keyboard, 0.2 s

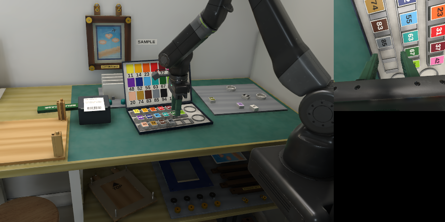R 63 520 1054, 0 100 0, -24 0 97, 43. Base. Camera 1382, 2 45 89, 100 -5 0

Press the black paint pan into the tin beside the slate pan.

> d36 r6 w28 e15
